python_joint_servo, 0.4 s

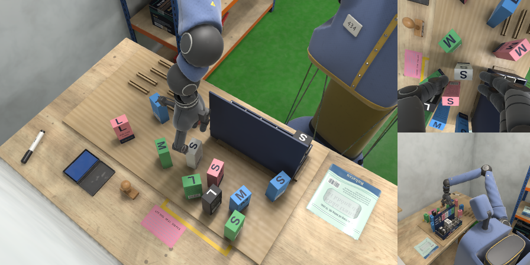R joints 130 21 -128 102 -61 32 -39, 771 -94 1078, 0 0 -100, -90 -43 0, 66, tips 0 -45 176, 15 43 178, -15 43 178. Torso joints 648. Base. Camera 1016 328 1916, -28 -43 -86, -80 60 -5
arm.servo_j([2.270, 0.368, -2.236, 1.779, -1.071, 0.555, -0.688])
arm.gripper.move(0.066)
arm.move_thumb(0.000, -0.045, 0.176)
arm.move_index(0.015, 0.043, 0.178)
arm.move_middle(-0.015, 0.043, 0.178)
torso.move(0.648)
base.move(0.000, 0.000, 0.000)

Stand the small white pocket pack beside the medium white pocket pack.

arm.servo_j([2.237, 0.376, -2.213, 1.785, -1.089, 0.518, -0.705])
arm.move_index(0.015, 0.044, 0.178)
